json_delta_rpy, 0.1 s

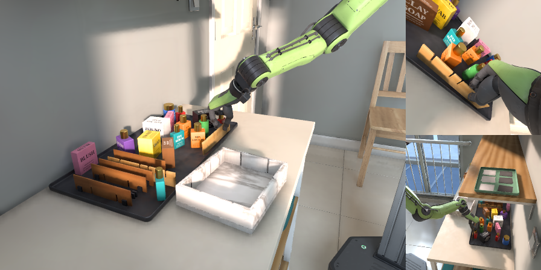R 380 -568 819, -24 -8 -97, 35 -94 -1, 0, tips 15 41 124, 23 54 125, 6 54 125, -10 41 63. Base. Camera 1040 18 1189, -64 -65 -41, -71 70 -1

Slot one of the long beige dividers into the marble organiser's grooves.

{"arm": {"position": {"x": -0.5, "y": 0.6, "z": 3.7}, "thumb": {"thumb_x": 0.1, "thumb_y": -1.1, "thumb_z": 0.8}, "index": {"index_x": 0.1, "index_y": -1.5, "index_z": -0.5}, "ring": {"ring_x": 0.0, "ring_y": 0.0, "ring_z": -1.0}}}
